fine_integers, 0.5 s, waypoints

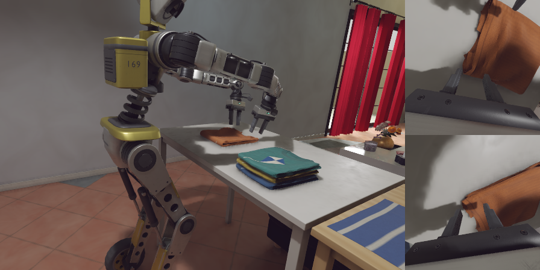R 550 -99 818, -14 24 -96, -96 18 19, 49. L 556 70 817, -16 -23 -96, -98 -11 19, 49. Base. Camera -388 -944 1130, 56 78 -28, 82 -57 6
54971,-9925,81770,-19350,23814,4396,4895,55598,7034,81706,21475,-18818,434,4906,0,0,0

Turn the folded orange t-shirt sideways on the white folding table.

54943,-10321,81229,-15788,27098,4161,4895,55292,7266,81259,24274,-15509,-501,4906,6,5,4
